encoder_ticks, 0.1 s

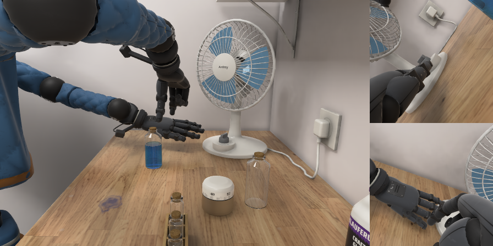R joints 18 94 -15 125 87 -51 19, 418 -368 1057, -5 9 -99, 95 32 -2, 49, tips 17 2 125, 28 91 125, 6 44 75, -13 40 66. L joints 62 -17 -87 58 3 -40 47, 529 -274 909, 47 -16 -87, -51 75 -41, 27, tips 59 -103 74, 33 -140 100, 6 -153 101, -22 -144 97. Torso joints 400. Camera -51 -906 1210, 68 69 -24, 71 -70 0
2256,3121,1873,3468,3043,1465,2261,49,17,2,125,28,91,125,6,44,75,-13,40,66,2752,1852,1057,2706,2084,1596,2584,27,59,-103,74,33,-140,100,6,-153,101,-22,-144,97,400

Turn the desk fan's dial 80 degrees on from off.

2286,2976,1911,3344,3044,1339,2214,44,17,2,123,27,81,124,6,44,75,-13,40,66,2813,1852,1057,2628,2305,1694,2480,27,57,-103,74,33,-143,97,6,-152,102,-22,-144,97,400
